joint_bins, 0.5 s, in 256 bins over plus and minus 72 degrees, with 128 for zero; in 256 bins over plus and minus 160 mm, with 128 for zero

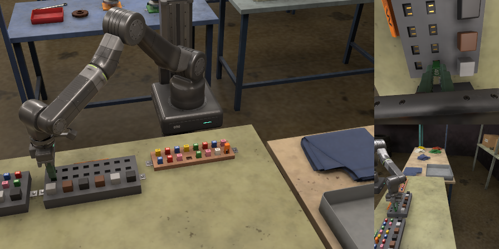R joints 48 57 52 0 70 -138, 452 -536 71, 0 0 -100, 100 -1 0, 12. Torso joints 510. Base. Camera 1478 -339 971, -78 18 -60, 23 97 0

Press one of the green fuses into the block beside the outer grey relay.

128 131 129 128 124 128 1 128 128 128 128
